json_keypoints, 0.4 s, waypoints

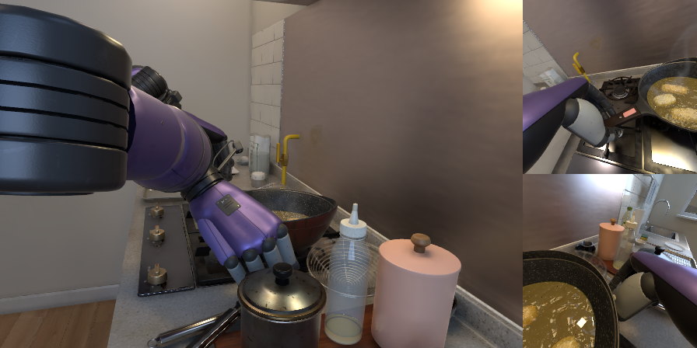R 845 -173 931, 43 7 -90, 30 -95 7, 14, tips 26 52 218, 27 108 220, 11 76 122, -17 71 109, -37 69 98. L 765 219 1032, 14 -21 -97, -85 -52 -1, 32, tips 27 -53 217, 37 -112 219, 7 -110 219, -22 -109 212, -48 -110 191. Camera 611 -777 1317, 28 93 -24, 96 -28 3
{"right": {"points": [793.1, -181.5, 1038.4, 840.0, -156.5, 929.5, 850.2, -188.8, 931.8], "thumb": [26.0, 51.6, 217.9], "index": [27.0, 107.6, 219.8], "middle": [11.3, 75.9, 121.5], "ring": [-16.9, 70.5, 108.8], "little": [-36.8, 69.3, 98.2]}, "left": {"points": [748.5, 244.7, 1148.3, 742.6, 205.6, 1032.0, 787.0, 232.7, 1032.3], "thumb": [26.6, -52.9, 217.4], "index": [36.6, -111.6, 218.9], "middle": [6.7, -110.5, 218.8], "ring": [-21.9, -108.8, 212.5], "little": [-48.1, -110.2, 191.4]}}

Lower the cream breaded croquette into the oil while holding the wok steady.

{"right": {"points": [784.1, -176.7, 1047.8, 833.2, -158.3, 939.4, 839.2, -177.3, 940.8], "thumb": [26.8, 58.2, 216.5], "index": [27.5, 101.9, 218.4], "middle": [11.3, 76.3, 117.1], "ring": [-17.9, 73.0, 103.3], "little": [-36.8, 70.7, 94.3]}, "left": {"points": [748.6, 244.7, 1148.4, 749.1, 209.5, 1032.2, 780.9, 229.0, 1032.4], "thumb": [27.7, -68.2, 213.6], "index": [36.4, -104.8, 217.1], "middle": [6.9, -105.6, 217.0], "ring": [-21.7, -106.2, 211.7], "little": [-48.1, -110.1, 191.4]}}
